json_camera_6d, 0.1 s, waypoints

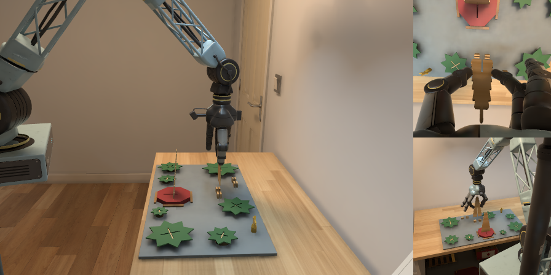R 45 58 1103, -2 96 28, -7 -28 96, 41, tips 0 -33 176, 30 98 175, 0 30 177, -30 107 171. Camera 529, 3 -96 -29
{"arm": {"position": [0.045, 0.058, 1.103], "rotation": [-0.997, -0.002, -0.072, -0.069, -0.285, 0.956], "gripper": 0.041, "thumb": [0.000, -0.033, 0.176], "index": [0.030, 0.098, 0.175], "middle": [0.000, 0.030, 0.177], "ring": [-0.030, 0.107, 0.171]}}

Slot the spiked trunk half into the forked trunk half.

{"arm": {"position": [0.039, 0.029, 1.092], "rotation": [-0.992, -0.066, 0.106, 0.121, -0.278, 0.953], "gripper": 0.026, "thumb": [0.000, -0.023, 0.173], "index": [0.030, 0.098, 0.175], "middle": [0.000, 0.013, 0.173], "ring": [-0.030, 0.108, 0.170]}}
